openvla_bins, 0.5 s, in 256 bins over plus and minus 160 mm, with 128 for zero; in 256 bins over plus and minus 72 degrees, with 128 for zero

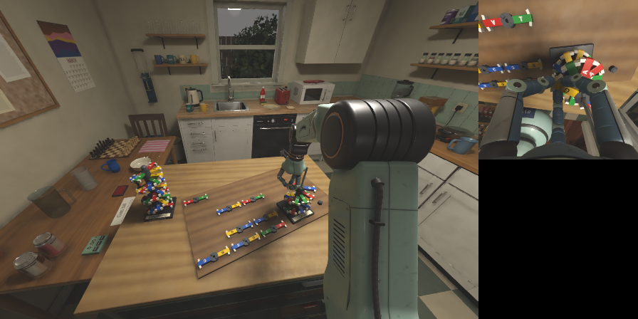R 225 115 720, 1 82 57, 98 10 -15, 14, tips 0 -15 144, 12 7 144, -14 7 144. Base. Head -25 35. Camera 1573, 0 -82 -57

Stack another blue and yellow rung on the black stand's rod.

128 131 130 128 128 128 32 128 112 136 150 139 143 106 139 143 128 128 128 128 128
